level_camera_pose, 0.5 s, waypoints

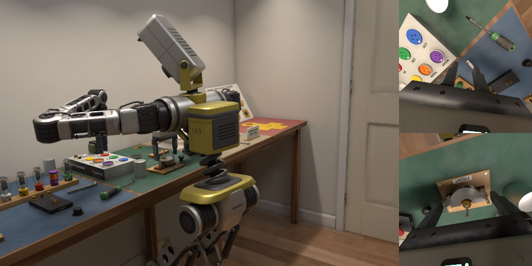R -168 432 1546, 0 100 0, -61 0 -79, 110. L -401 354 1381, 0 100 0, -13 0 -99, 34. Base. Camera 501, -1 21 98, 100 4 0
R458608637500600500439500421110 L400589595500600500487500401034 B500500500

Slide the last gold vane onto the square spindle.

R458588637500600500439500421110
